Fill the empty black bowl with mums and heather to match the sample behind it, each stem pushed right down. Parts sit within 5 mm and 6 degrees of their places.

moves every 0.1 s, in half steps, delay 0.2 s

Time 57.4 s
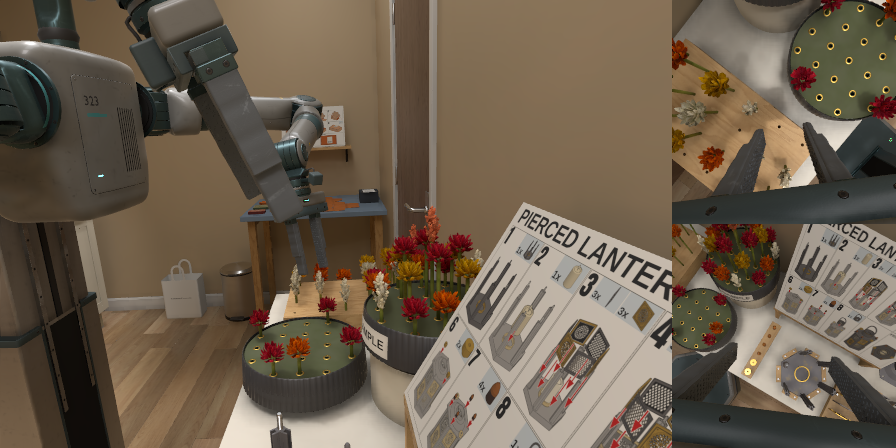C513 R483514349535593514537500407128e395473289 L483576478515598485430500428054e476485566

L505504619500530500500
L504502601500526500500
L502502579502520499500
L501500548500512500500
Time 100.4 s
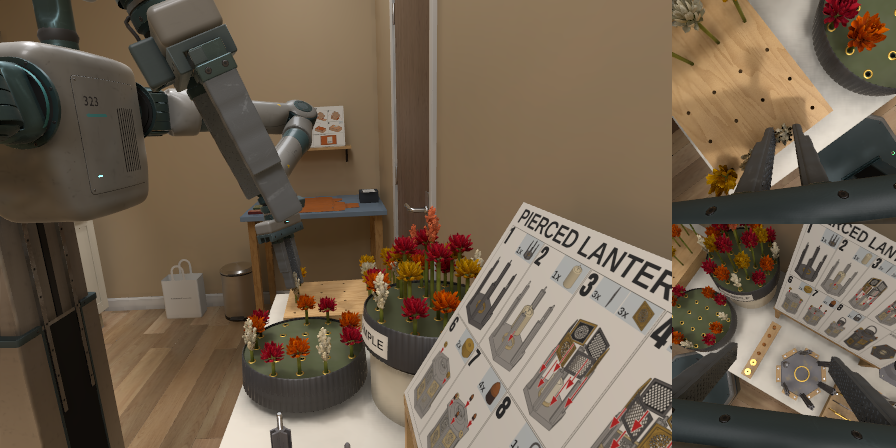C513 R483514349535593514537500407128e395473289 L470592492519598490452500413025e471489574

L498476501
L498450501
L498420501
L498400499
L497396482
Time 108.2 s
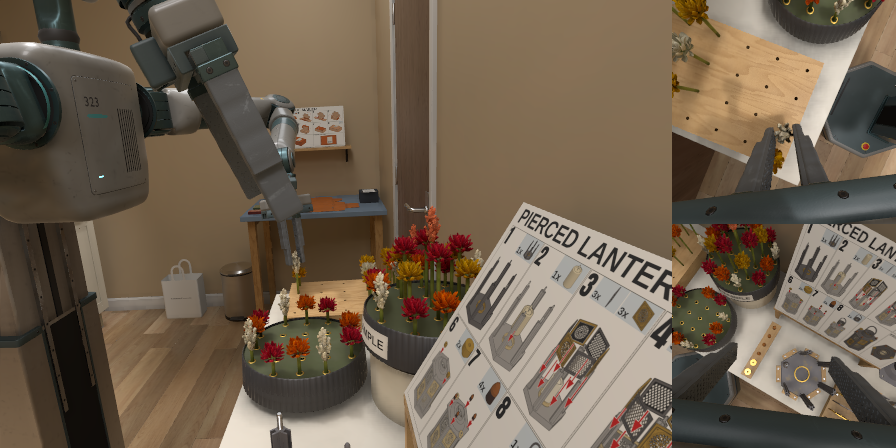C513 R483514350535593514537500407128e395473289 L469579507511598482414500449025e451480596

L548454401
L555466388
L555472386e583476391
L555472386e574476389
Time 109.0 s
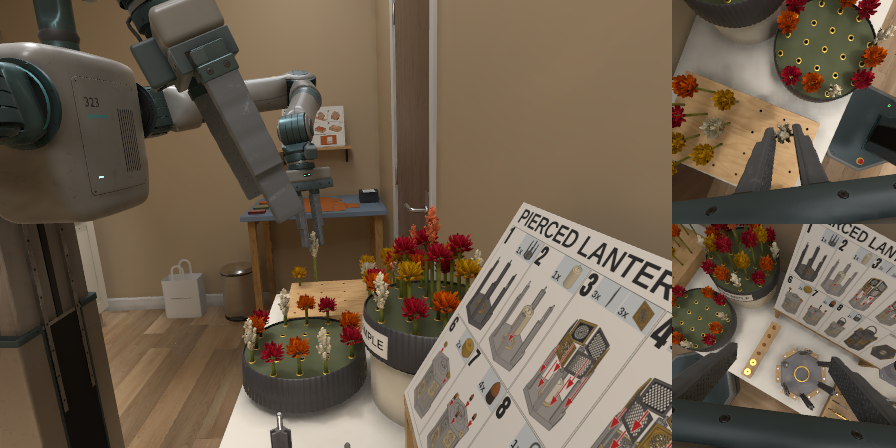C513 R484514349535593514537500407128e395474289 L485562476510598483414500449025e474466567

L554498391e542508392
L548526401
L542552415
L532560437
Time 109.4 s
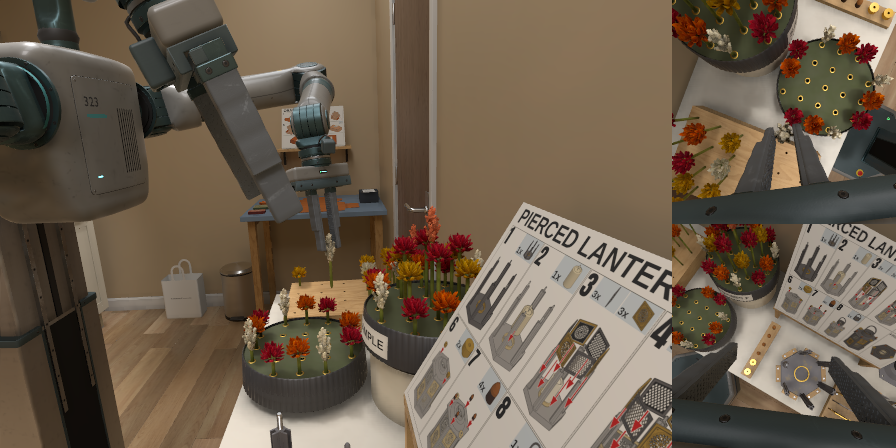C513 R484514349535593514537500407128e395473289 L495559457510598483414500449025e483465548

L523552456
L512532476
hold
hold
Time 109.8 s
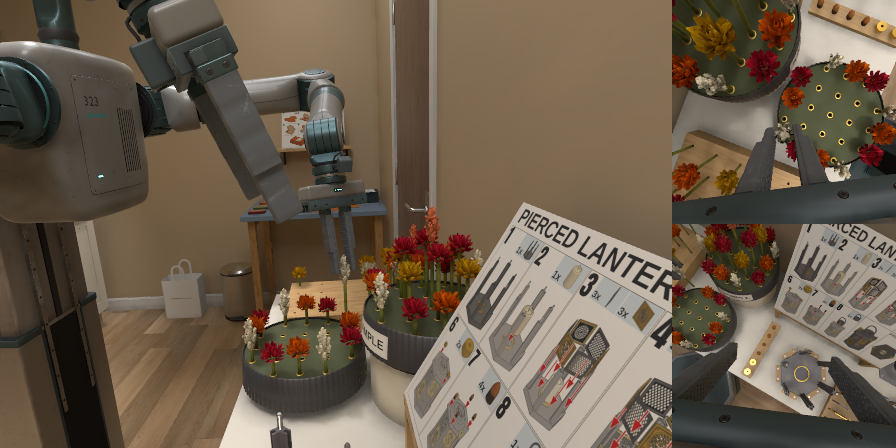C513 R484514349535593514537500407128e395473289 L501568444510598483414500450025e487472535

hold
hold
hold
hold
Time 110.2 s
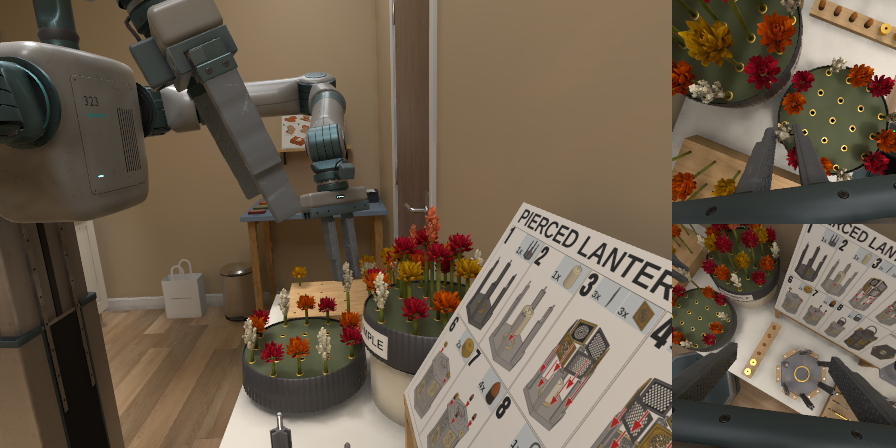C513 R483514349535593514537500407128e395473289 L502570442510598482414500450025e487473534

hold
L499498504
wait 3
L499516502
L499534502
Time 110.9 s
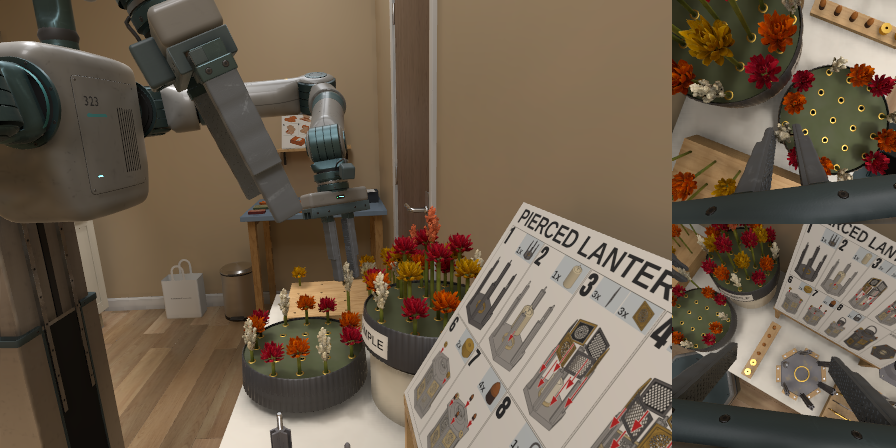C513 R483514349535593514537500407128e395473289 L502570442510598482414500450025e487474534

L499542502
L499542502e503526489
L499548502
L498556501
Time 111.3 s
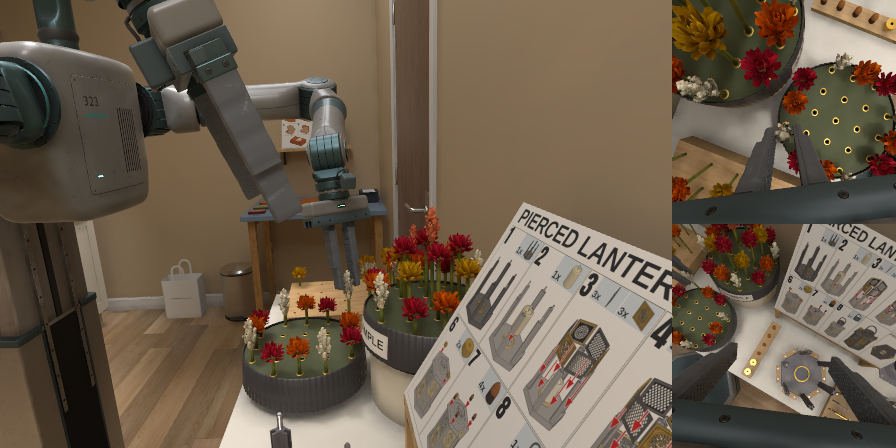C513 R483514349535593514537500407128e395473289 L502574442510598482414500450025e488477533

L499556502499500498500
L499548502
L499530502
hold
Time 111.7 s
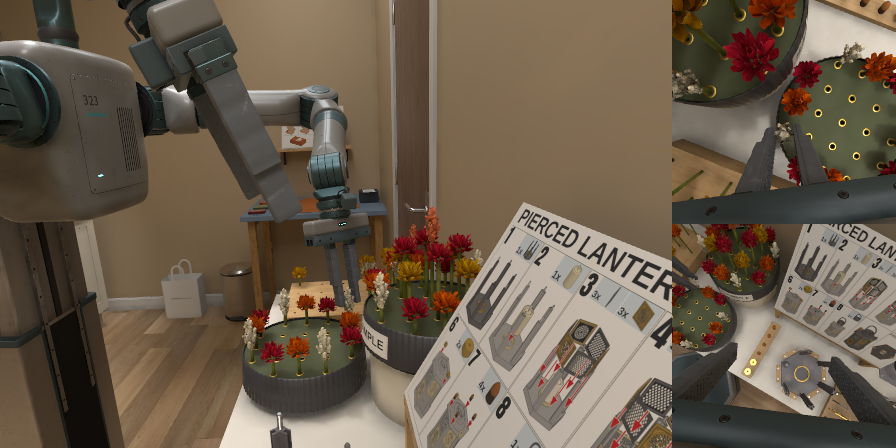C513 R483514349535593514537500407128e395473289 L502584442510598482414500450025e488482532

hold
hold
hold
L499502502501500502512
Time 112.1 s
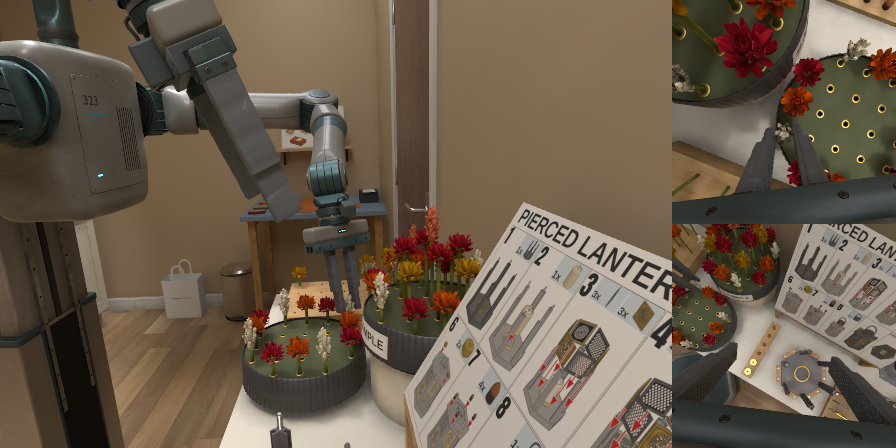C513 R483514349535593514537500407128e395473289 L502587442511598482414500450025e488485532

hold
hold
hold
hold
hold
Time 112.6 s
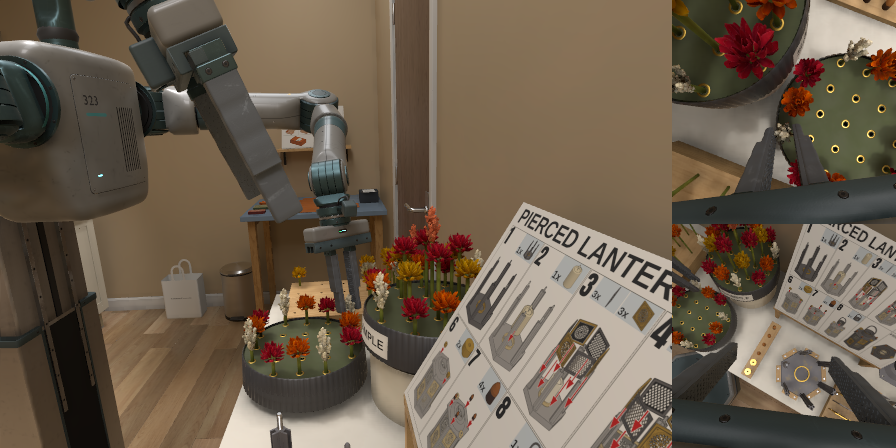C513 R483514349535593514537500407128e395473289 L502587442510598482414500450025e488485532

L497494503
L498474507
L502450514499498498500
L507422525e495444526
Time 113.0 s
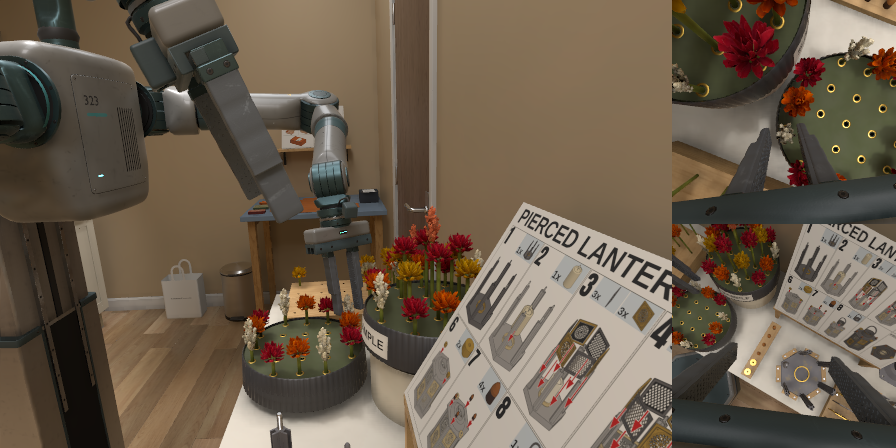C513 R484514349535593514537500407128e395473289 L502587442510598482414500450037e488485531

L513408538500496500500
L522416562500494500500
L531436585500490500516
L536460602500488500500
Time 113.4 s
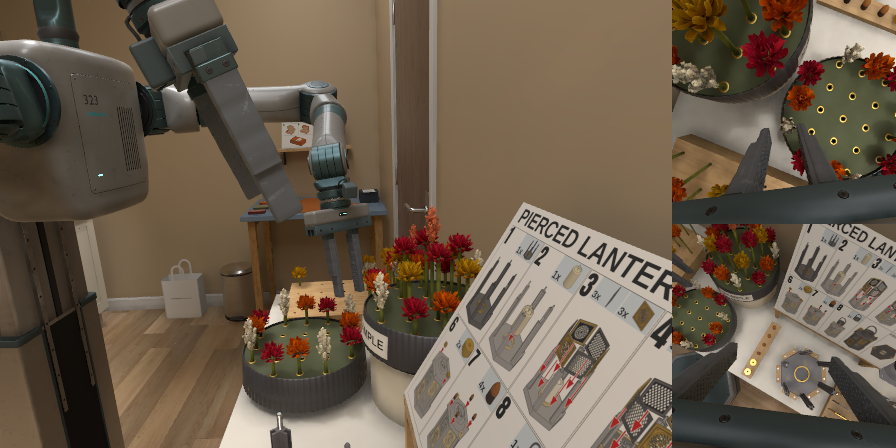C513 R484514349535593514537500407128e395473289 L504577446511598482414500449037e487477536

L540476609500488500500e470484584
L540490609501488502500e469492580
L538496603500488500500e468496576
L532498589500490500500
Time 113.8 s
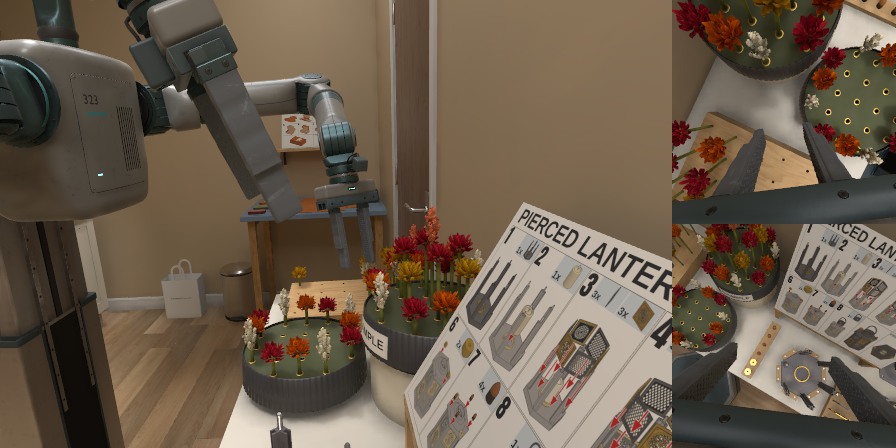C513 R483514349535593514537500407128e395473289 L509568461512598483418500443053e483472550

L524500568500492500500
L514500542
hold
hold
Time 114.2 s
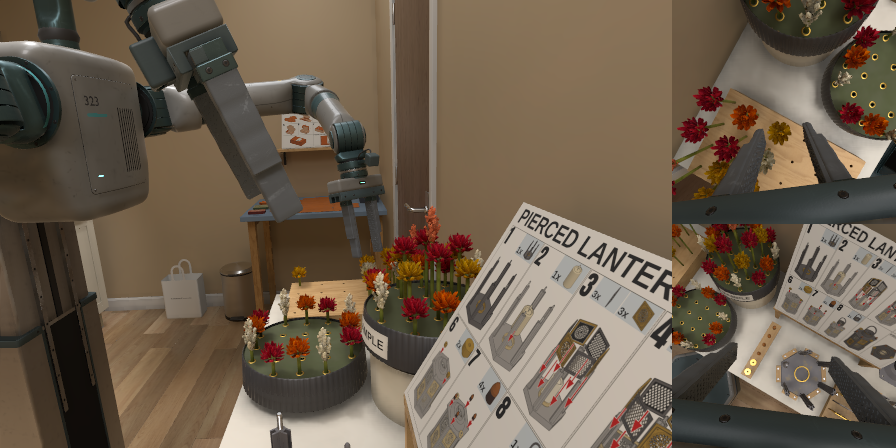C513 R483514349535593514537500407128e395473289 L516568476513598483421500439053e478471562

hold
hold
L497498503
hold
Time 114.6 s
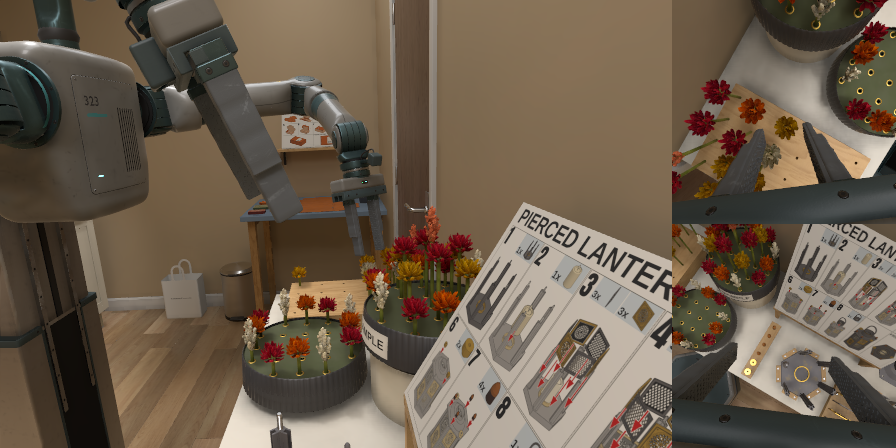C513 R484514349535593514537500407128e395473289 L517568478513598483422500438053e477472563

L497502503
L496524501
L496550501
L496570501
L499572502e509542487
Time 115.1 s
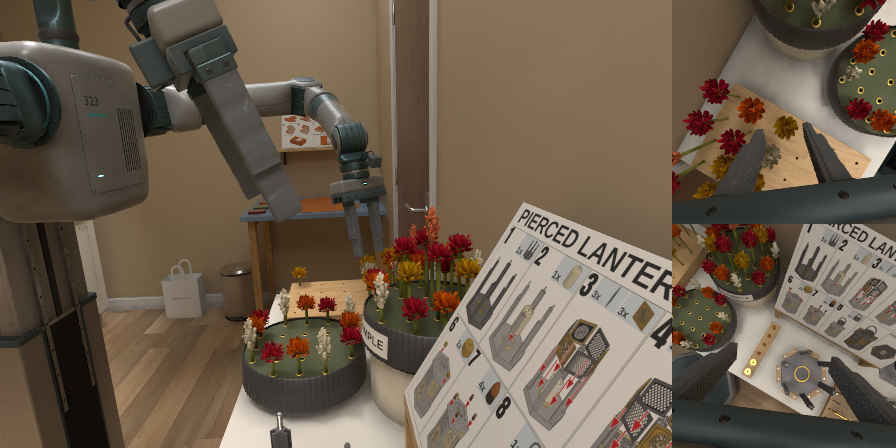C513 R483514349535593514537500407128e395473289 L516570478513598484422500438053e477472563

L497562503
L497546503
L497528503
hold
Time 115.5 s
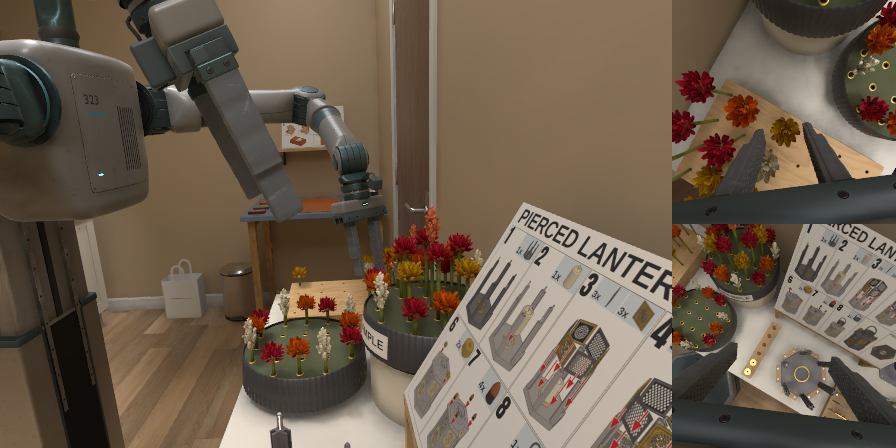C513 R484514349535593514537500407128e395473289 L516582479513598484422500438053e478479562

hold
L498498501499500498481
hold
L499498502
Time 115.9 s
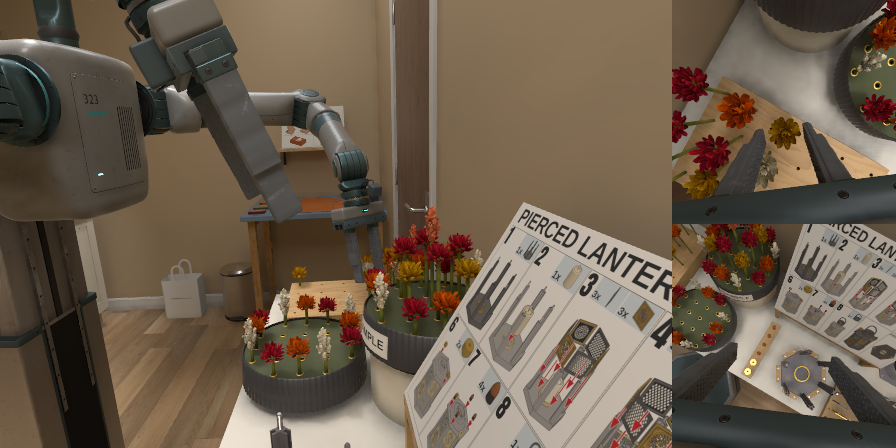C513 R483514349535593514537500407128e395473289 L516584479513598483422500438053e479481561

L499498502500500500500
L499494502
L499472502500500500493
L498444501
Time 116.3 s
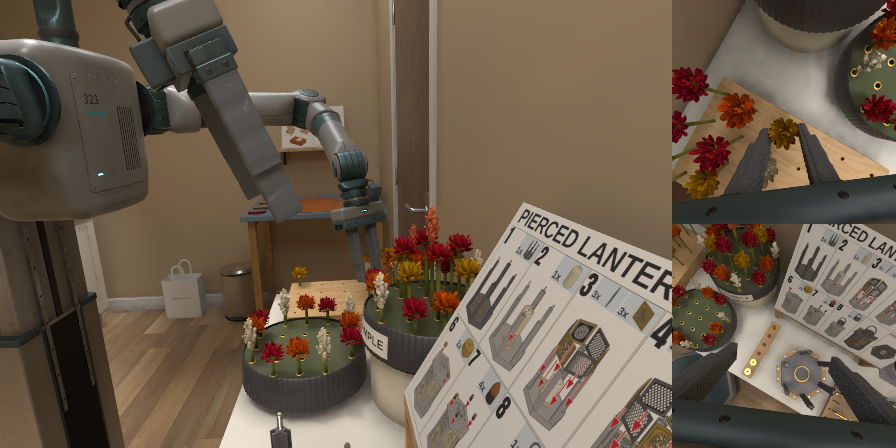C513 R483514349535593514537500407128e395473289 L516584479513598483422500438039e478481561

L498410501500500500504e495448506
L493388498e494432502
L477386479
L458398456
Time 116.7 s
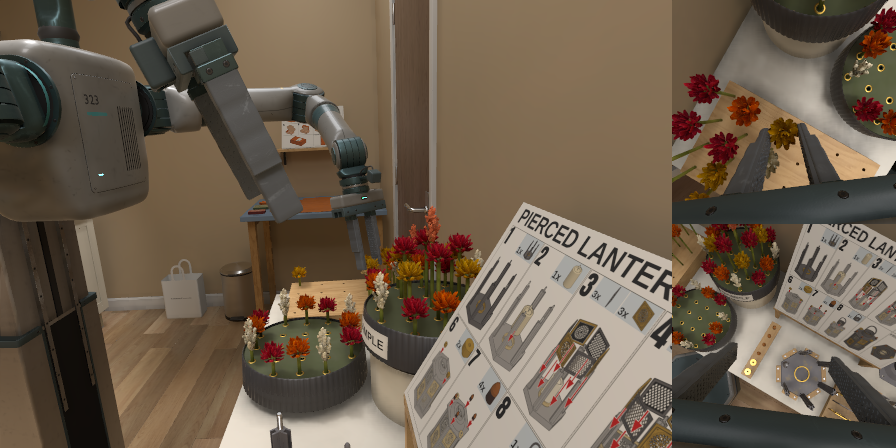C513 R483514349535593514537500407128e395473289 L516575478514598483422500438039e478477562

L438422430
L427440415
L421452406e526464426
L418458403e526464418
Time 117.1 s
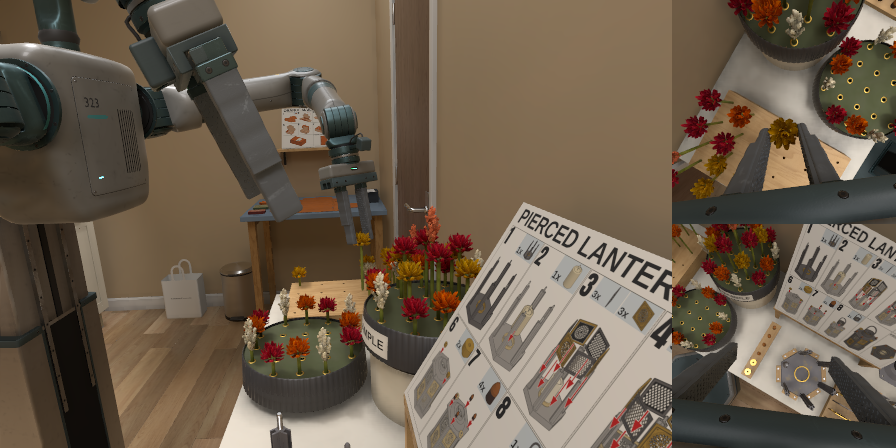C513 R483514349535593514537500407128e395474289 L509558470513598484422500438039e478466560

L416472404
L413488402500502500500
L415506402
L415520402
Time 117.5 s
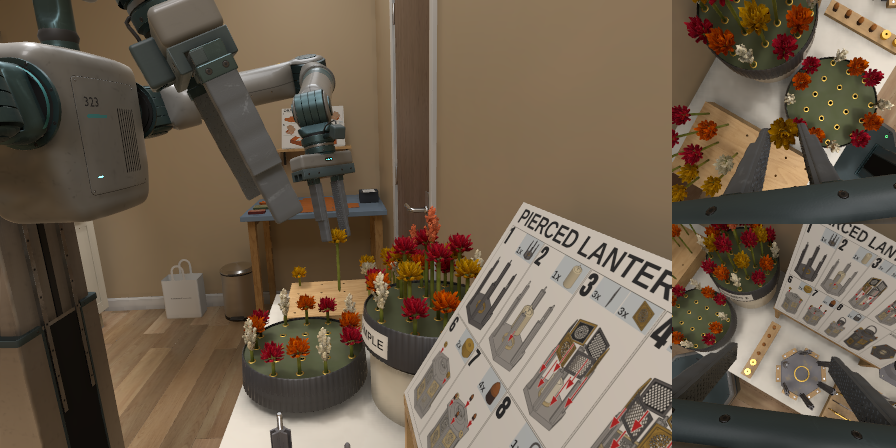C513 R483514349535593514537500407128e395473289 L496552454513598484422501438039e482460547

L416530404e524520381
L416534404e519524380
L419534407e513524380
L423532412e507526388
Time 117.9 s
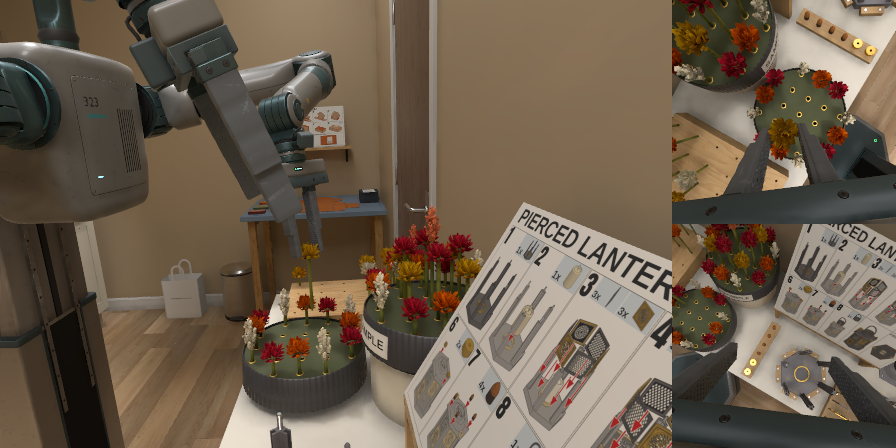C513 R484514349535593514537500407128e395473289 L482556437514598484421501438039e487461529

L435526427
L451520445
L470510469
L484504488
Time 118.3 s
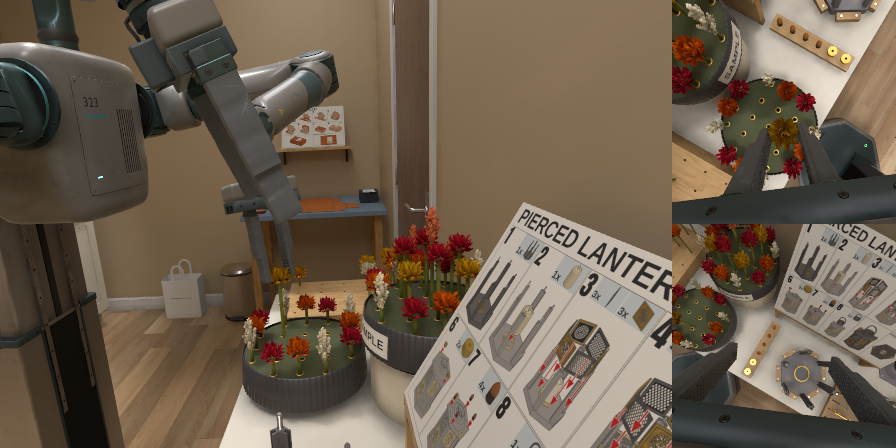C513 R483514349535593514537500407128e396473289 L470561422514598484421501438039e488465509

L493500498
hold
hold
hold
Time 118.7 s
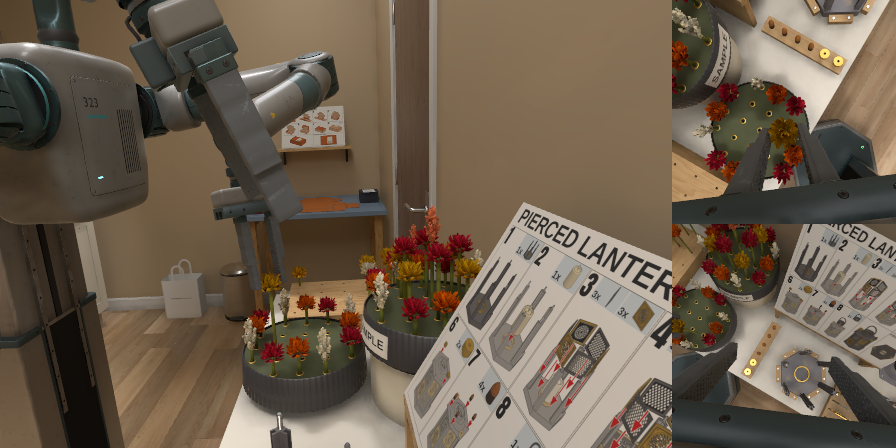C513 R484514349535593514537500407128e396473289 L468562419513598484421501438039e488466504

L498516501
L499534502
L499544502
L499542502
L499548502
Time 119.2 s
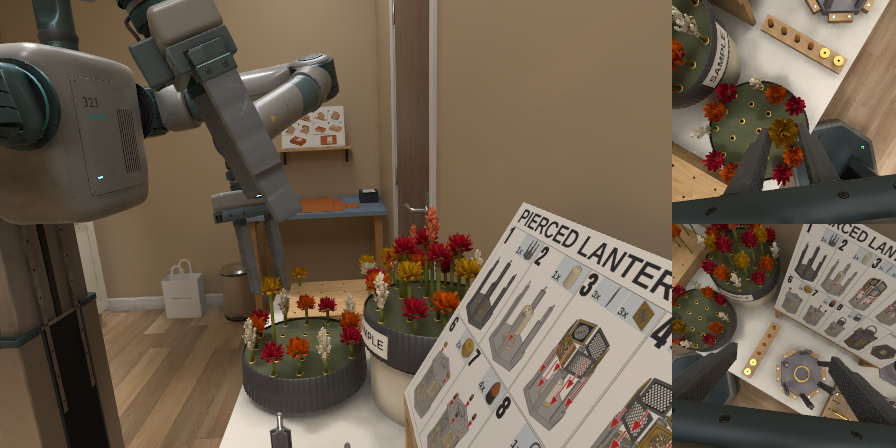C513 R483514349535593514537500407128e396474289 L468565419513598484421501438039e488468503

L499556502
L498556501
L497548503e502536491
L497530503e498520492
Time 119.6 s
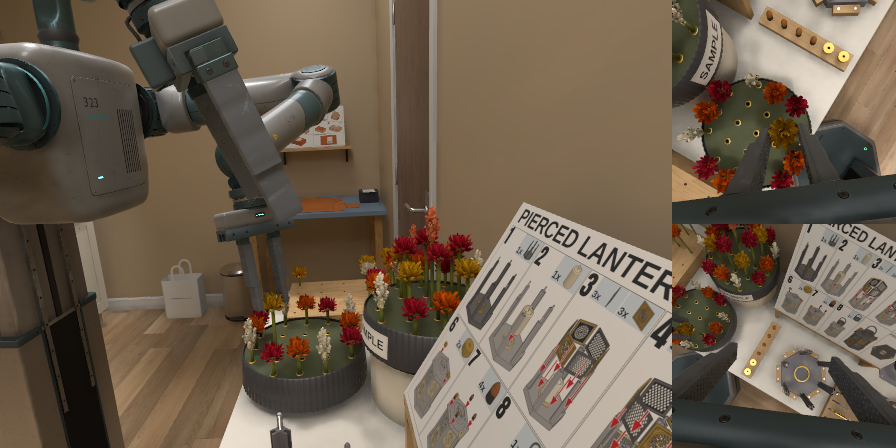C513 R483514349535593514537500407128e396474289 L468573419513598484421500438039e489475502

hold
hold
hold
L499502502
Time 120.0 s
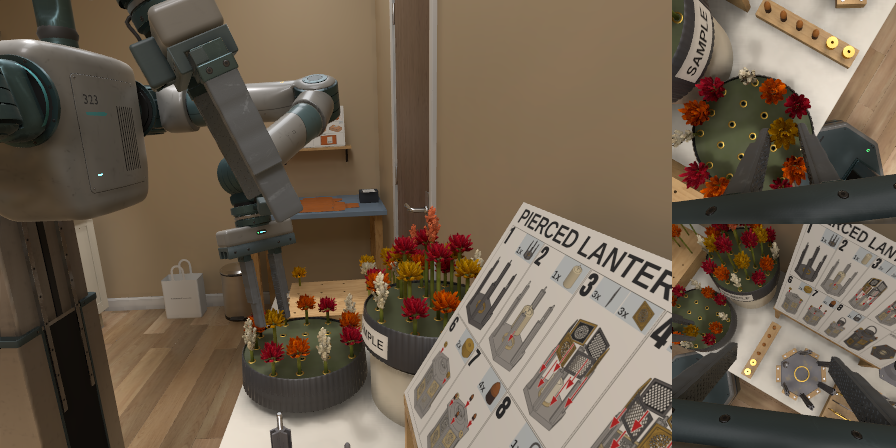C513 R484514349535593514537500407128e395473289 L468579419513598484421500438039e489479501

hold
L499502502501500502511
hold
hold
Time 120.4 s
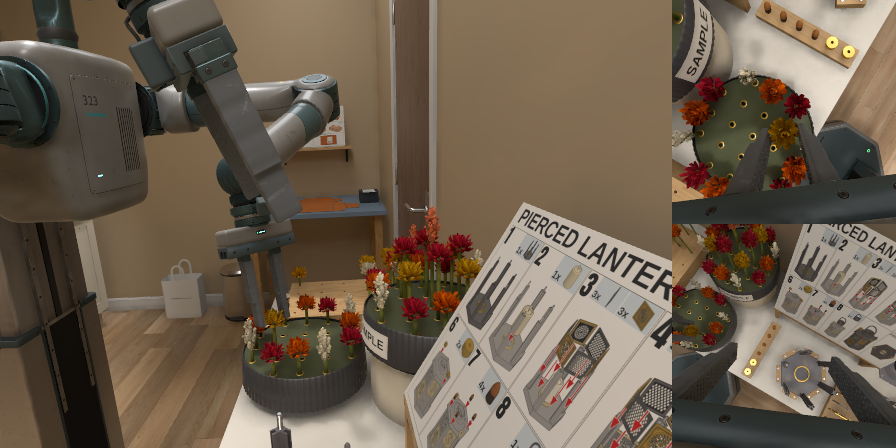C513 R483514349535593514537500407128e395473289 L468579419514598484421501438038e489479501

hold
L497484503
L500458506
L508434521
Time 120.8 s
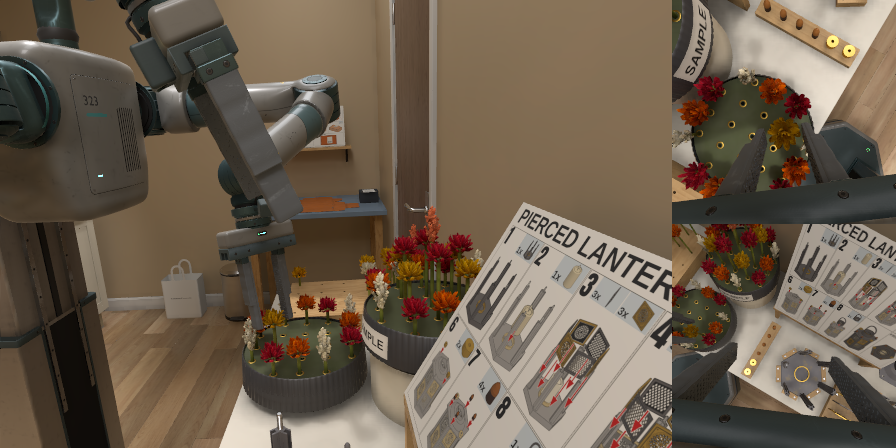C513 R484514349535593514537500407128e395473289 L468580419513598484421500438049e489479501

L520418542
L532428568
L548454592e497456605
L556480609500500500504e493474619
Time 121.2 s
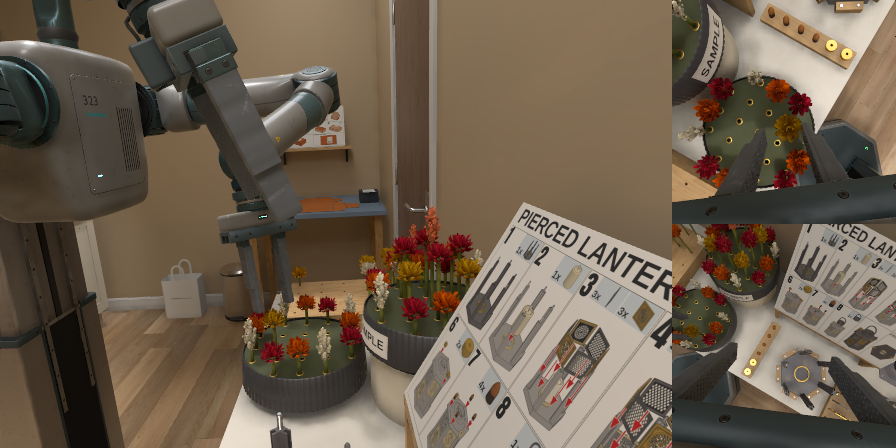C513 R483514349535593514537500407128e395473289 L469571421513598484421500439049e489473506

L561496616e488486624
L559502616e483494628
L561504616e477496623
L559504616e472498618
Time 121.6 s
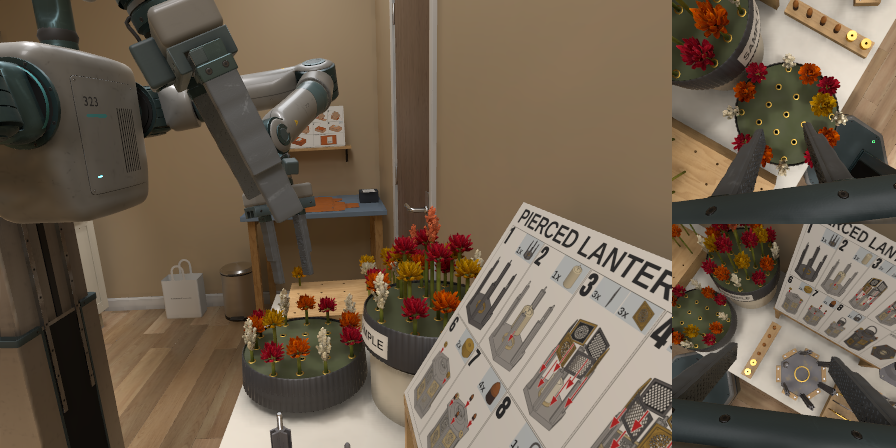C513 R484514349535593514537500407128e395473289 L478566438513598484421500439053e488467525

L561502618e466498614
L561504618e462498613
L561504618e458498606
L561504618
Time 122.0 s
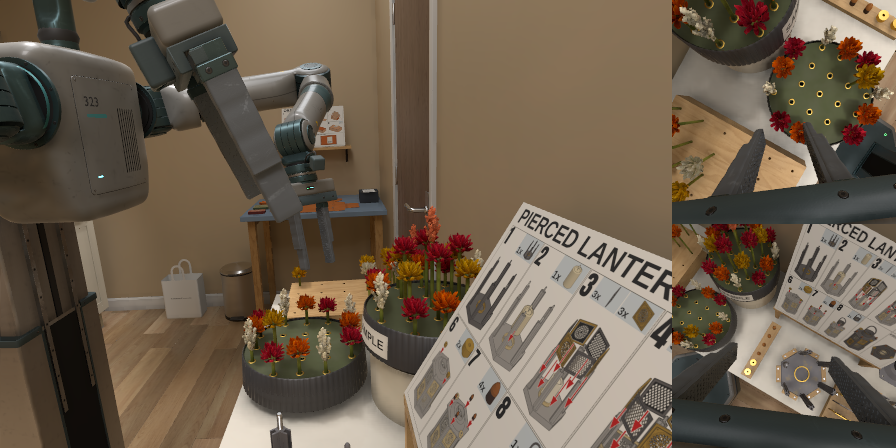C513 R483514349535593514537500407128e395473289 L489567457513598483421500439053e484466546

L561504618
L559502618
L561502618500498500500
L561502616e454506572
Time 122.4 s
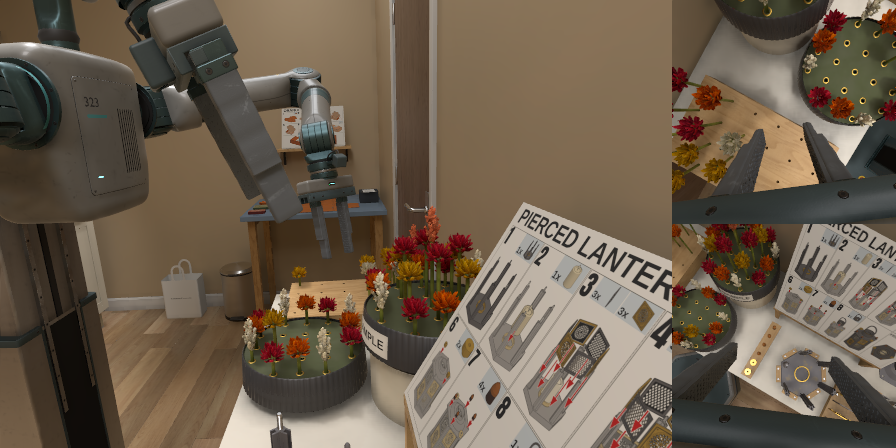C513 R483514349535593514537500407128e395474289 L498567474513598483421500439053e476466564

L557504612e457502560
L550504600
L540504580
L528502554
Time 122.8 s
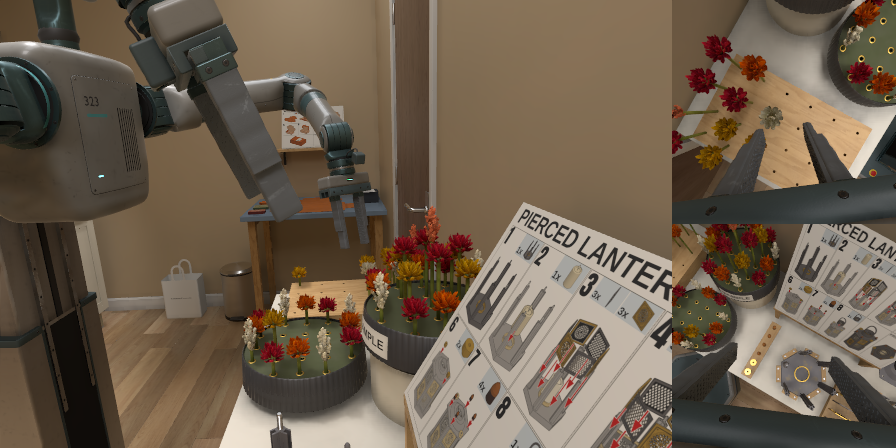C513 R483514349535593514537500407128e395473289 L510568496513598483421499438053e467467578

L515500529
hold
hold
hold
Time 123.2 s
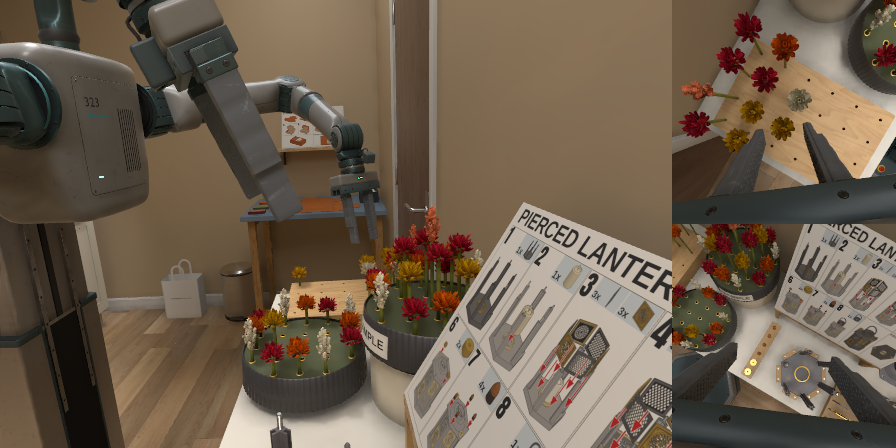C513 R484514350535593514537500407128e395474289 L516569507513598483421500438053e463469583

hold
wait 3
L496522501
L496546501
L496566501
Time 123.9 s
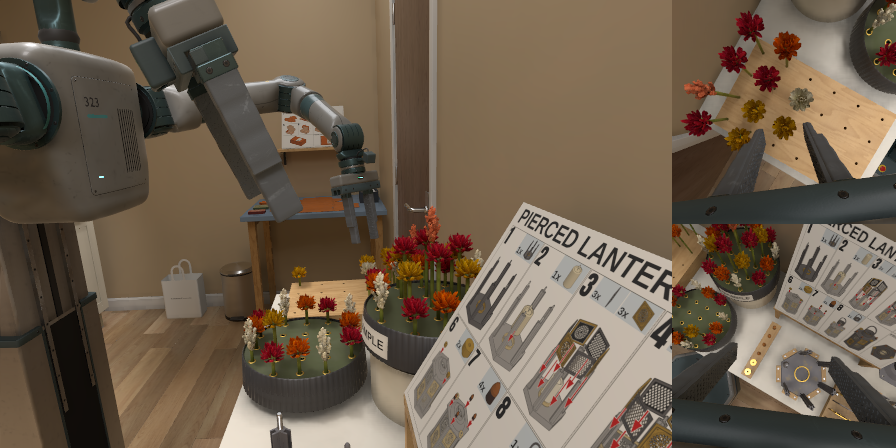C513 R484514349535593514537500407128e395474289 L516569507513598484422500438053e463469583

L498570501
L498560501e515530485
L498546501
L498526501
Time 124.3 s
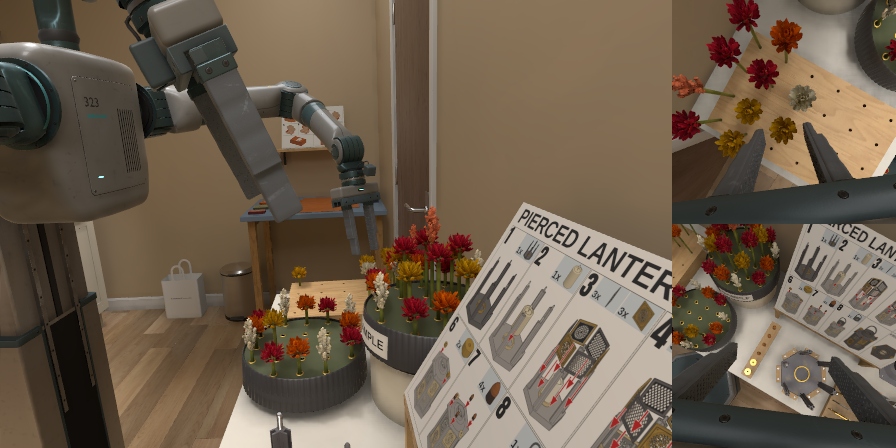C513 R484514349535593514537500407128e395474289 L516578507513598484422500438053e465474582

hold
hold
L497498503500500500480
hold
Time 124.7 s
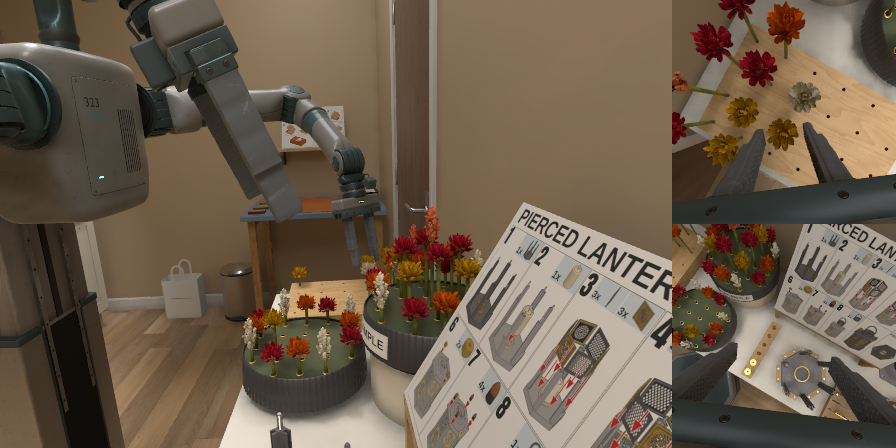C513 R484514349535593514537500407128e395474289 L516584507513598484422500438053e466477580

hold
hold
L498494501
L498472501500500500493
L498440501
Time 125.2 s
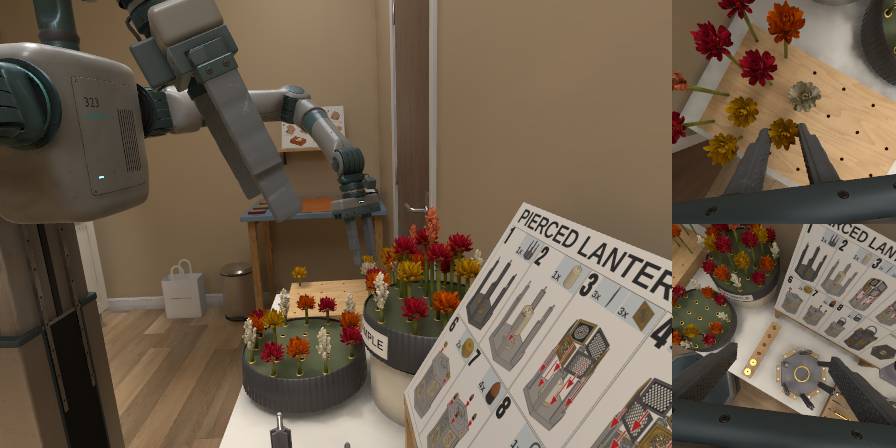C513 R484514349535593514537500407128e395474289 L516584507513598484422500438039e466477581

L498404501499500498504
L495380497e482436511
L492368486
L488364472
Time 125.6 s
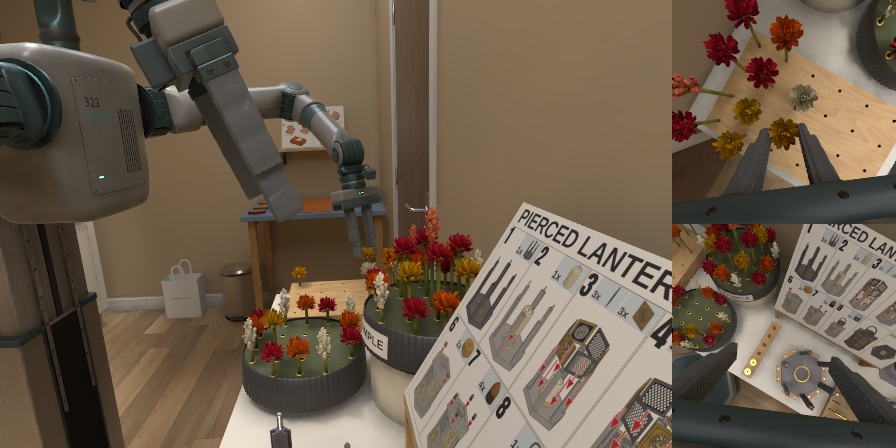C513 R484514349535593514537500407128e395474289 L516576507513598484422500438039e464473582

L485370456
L481380443e511434466
L474414416
L467450393
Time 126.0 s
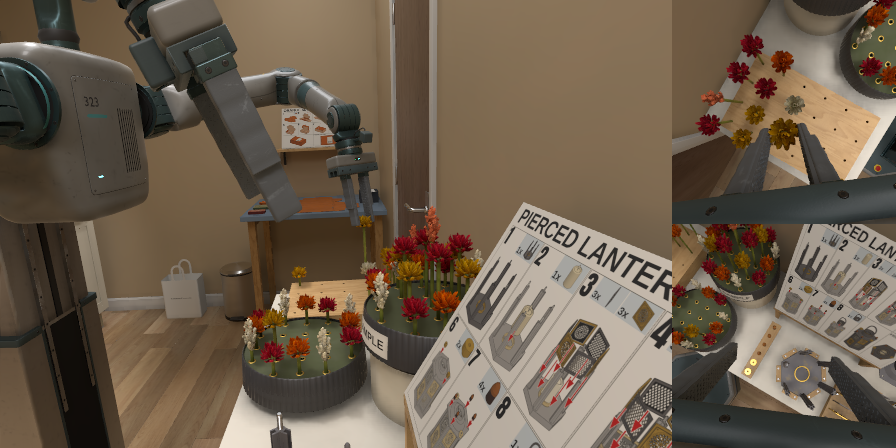C513 R483514349535593514537500407128e395473289 L514554503514598483422501438039e462461583

L462482376
L460496368e559476395
L459502366
L457504367
